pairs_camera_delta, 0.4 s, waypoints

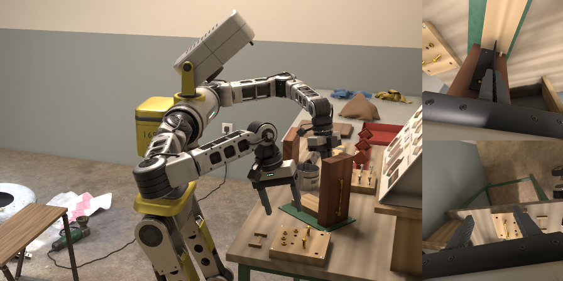R 187 175 1350, 30 92 26, -89 17 42, 72. L 389 98 1736, 16 98 12, 81 -20 55, 3. Base. Camera 1667, 0 -94 -33

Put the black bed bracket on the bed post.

R: position x=+0 y=+0 z=+0 | L: position x=+0 y=+1 z=-2 rotation rx=+0.2 ry=+0.0 rz=+0.1 grip=+15
